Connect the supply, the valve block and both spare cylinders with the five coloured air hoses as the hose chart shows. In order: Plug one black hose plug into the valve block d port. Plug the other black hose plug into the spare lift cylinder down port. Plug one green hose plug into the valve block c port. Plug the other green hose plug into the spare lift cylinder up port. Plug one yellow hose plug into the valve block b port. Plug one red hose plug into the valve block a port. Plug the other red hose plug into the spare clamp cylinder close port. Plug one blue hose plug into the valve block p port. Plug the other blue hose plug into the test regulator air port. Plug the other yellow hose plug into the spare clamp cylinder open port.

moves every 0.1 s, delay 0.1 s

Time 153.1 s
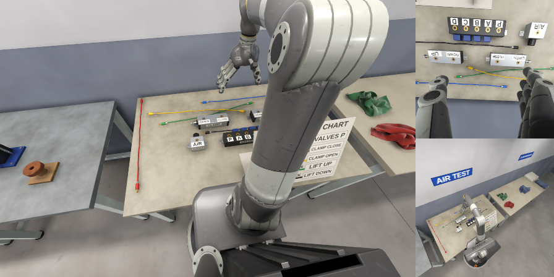C557 R535611400500600500401500484152t500408676i530590678m500590678r470590678e534525303

hold
R500498500
R500492500e500493500
R500485500e500485500
R500479500e500480500
R500475500e500479499
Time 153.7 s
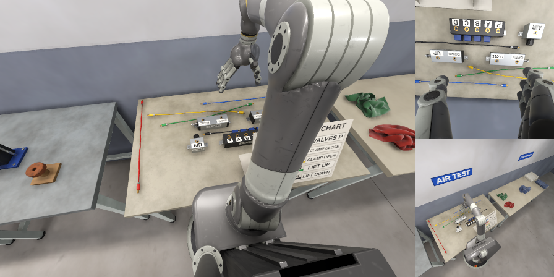C557 R535610401500600500401500484152t500408676i530590678m500590678r470590678e534525303

R500476500e500479499
R500479499e500480500
R500481500e500480500
R500481500e500480500
R500481500e500480500
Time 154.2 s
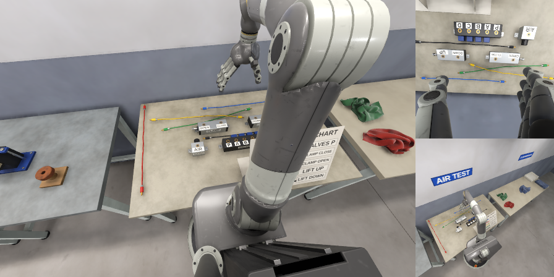C557 R535609400500600500401500484152t500408676i530590678m500590678r470590678e534525303

R500479500e500480500
R500479500e500480500
R501481500e500480500
R501481500e500480500
R500483500e500480501
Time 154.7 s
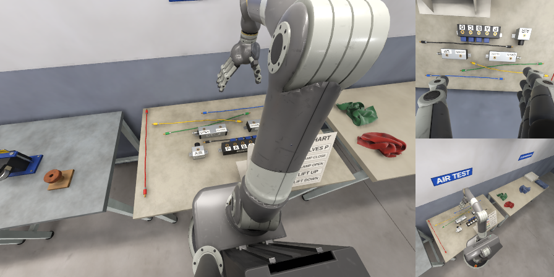C557 R535609400500600500401500484152t500408676i530590678m500590678r470590678e534525303

R500488500e500482501
R500495500e500490501
hold
hold
hold
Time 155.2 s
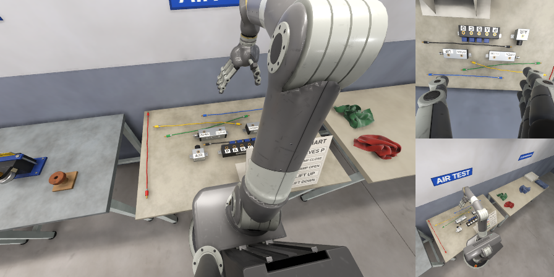C557 R535611400500600500401500484152t500408676i530590678m500590678r470590678e534526303

hold
hold
Ri500506497r500506497
Ri500517492r500517492
Ri500522488r500522488
Ri500522487r500522487
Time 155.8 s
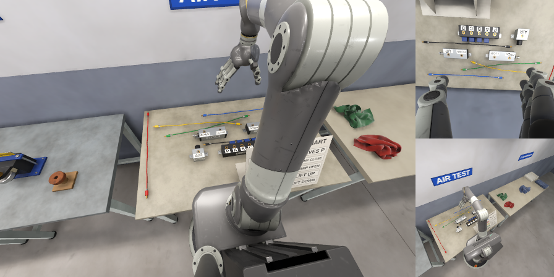C557 R535611401500600500401500484152t500408676i530604672m500590678r470604672e534525303

Ri500518488r500518488
Ri500514489r500514489
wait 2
Rt500504500i500503497m500496500r500503497
Rt500512500m500488500
hold
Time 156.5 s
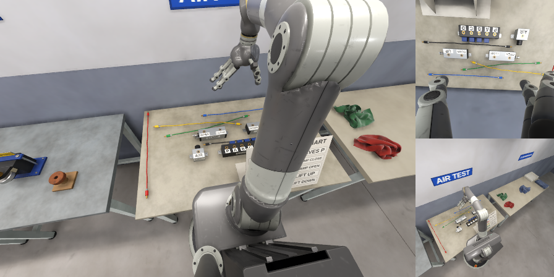C557 R535611401500600500401500484152t500410676i530622660m500587679r470622660e534525303

Rt500510499m500490499
Rt500508499m500490499
Rt500507500m500489500
Rt500507500m500488500
Rt500507500m500487500
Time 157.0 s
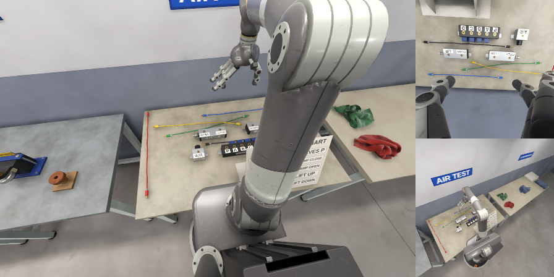C557 R535611401500600500401500484121t500424676i530621660m500569678r470621660e534525303

Rt500507500m500488500
Rt500508500m500488500
Rt500508500m500488500
Rt500509499m500488496
Rt500509500m500488491
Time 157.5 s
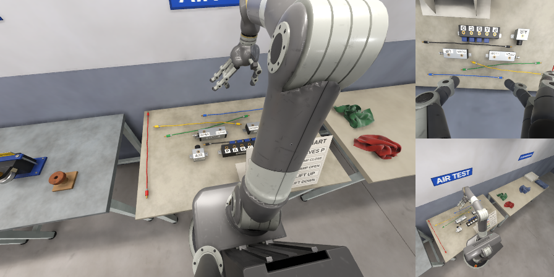C557 R535611401500600500401500484093t500435676i530621660m500550678r470621660e534525303

Rt500510500m500487484
Rt500510500m500488486
Rt500510500m500489491
Rt500510497m500490497
Rt500512490m500494499
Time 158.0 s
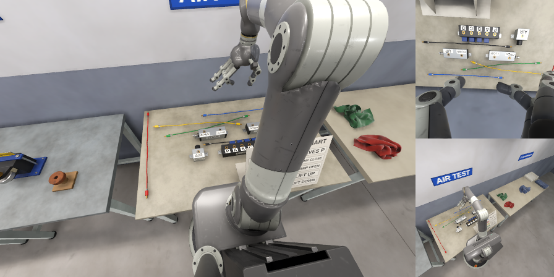C557 R535611401500600500401500484060t500448676i530621660m500531661r470621660e534525303

Rt500512486m500495500
Rt500511485m500497500
Rt500511490
Rt500508495
Rt500507499
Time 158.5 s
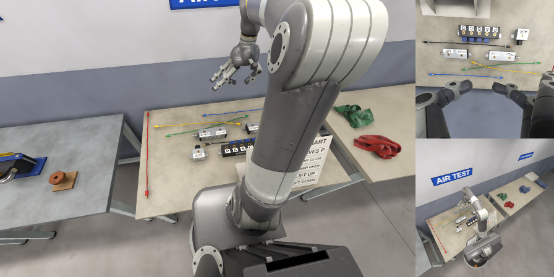C557 R535611401500600500401500484035t500466658i530621660m500524660r470621660e534525303

Rt500505500
Rt500504500i500505496r500505496
Rt500503500
Ri500503497r500503497
hold
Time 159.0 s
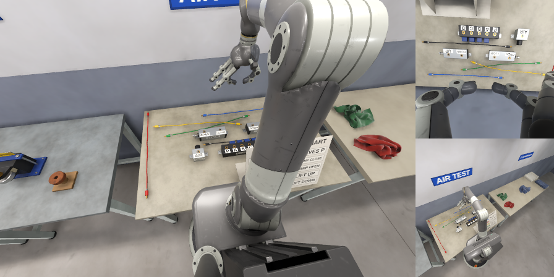C557 R535611401500600500401500484028t500473658i530625657m500524660r470625657e534525303

hold
B496500500
B483500500
R500499498 B468500500
B459500500
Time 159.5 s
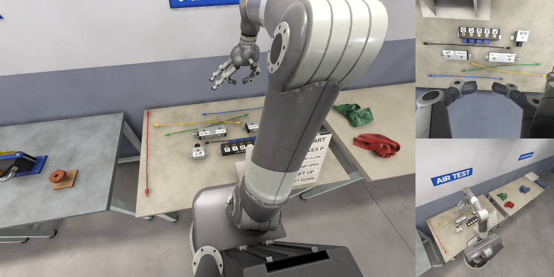C557 R535612400500600499401500484027t500473658i530625657m500524660r470625657e534526302

B459500500
B468500500
B483500500
B496500497
B501500489
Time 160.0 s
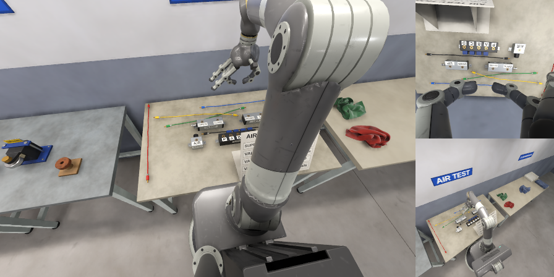C557 R535611401500600500401500484027t500473658i530625657m500524660r470625657e534525303

B501500479
R502499499 B500500469
B500500460
B500500451
B500500444
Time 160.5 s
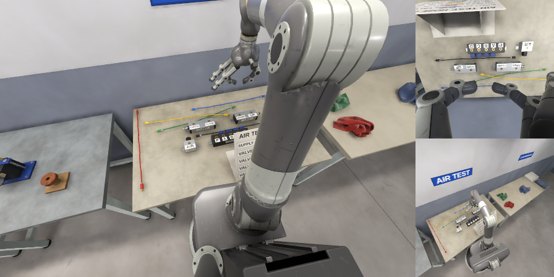C557 R535611400500600500401500484027t500473658i530625657m500524660r470625657e534525303

R501500500 B500500438
B500500432
R501500500 B500500427
B500500424
B500500422
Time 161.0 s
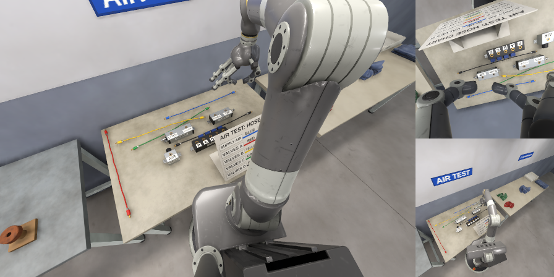C557 R535611401500600500401500484027t500473658i530625657m500524660r470625657e534526303

B500500420
B500500420
B500500421
B500500424
B500500427
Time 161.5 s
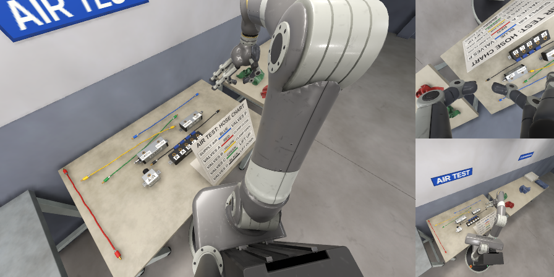C557 R535611401500600500401500484027t500473658i530625657m500524660r470625657e534526303

B500500432
B500500438
B500500444
B500500451
B500500460
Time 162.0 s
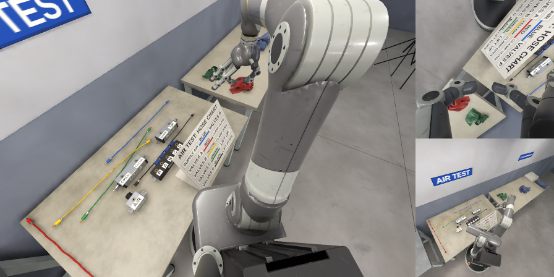C557 R535611401500600500401500484027t500473658i530625657m500524660r470625657e534526303

R499500500 B500500469
B500500478
B500500487
R498500500
hold
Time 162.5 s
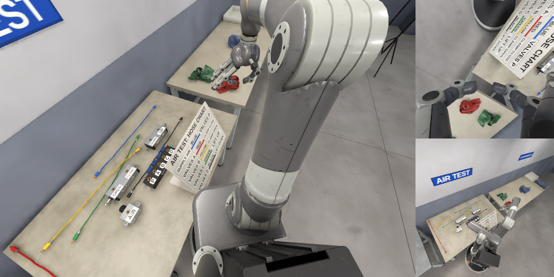C557 R535611401500600500401500484027t500473658i530625657m500524660r470625657e534526303

hold
hold
hold
B500500501
B502500507
B505500516
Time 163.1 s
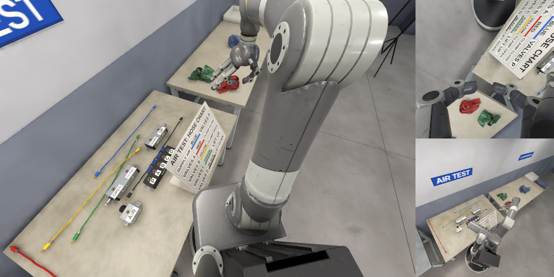C557 R535611401500600500401500484027t500473658i530625657m500524660r470625657e534526303

B508500526
R498500501 B511500535
B513501544
R499500500 B515501552
B517501558
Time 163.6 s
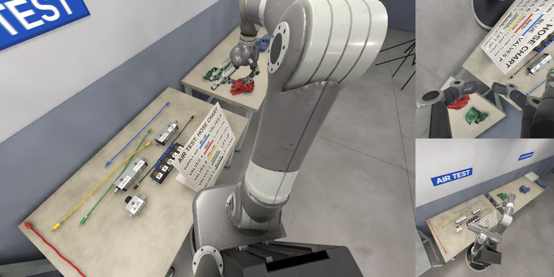C557 R534611401500600500401500484027t500473658i530625657m500524660r470625657e534526303

R499500500 B519501563
B521501569
B522502574
B523502578
B524502578
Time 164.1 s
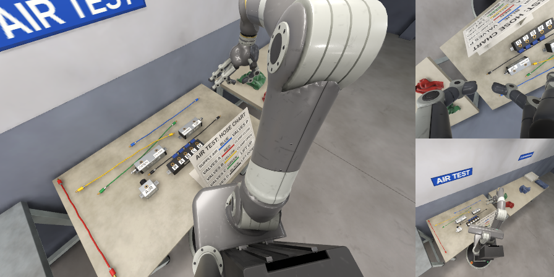C557 R534611401500600500401500484027t500473658i530625657m500524660r470625657e534526303

B524502578
R500500500 B524502579
B524502577
B523502575
B521502571
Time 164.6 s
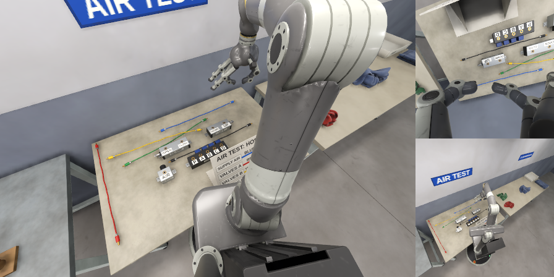C557 R534611401500600500401500484027t500473658i530625657m500524660r470625657e534526303

B520501566
B518501560
B516501555
B514501548
B512501539
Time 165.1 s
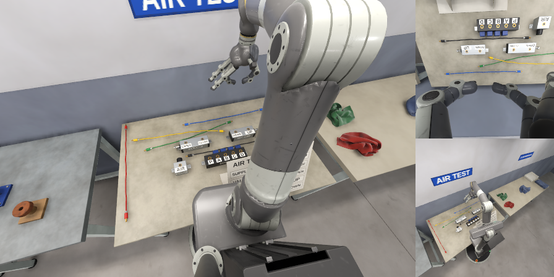C557 R534611401500600500401500484027t500473658i530625657m500524660r470625657e534526303

R501500500 B509501530
R502500500 B506501521
B503501512
R502499499
hold
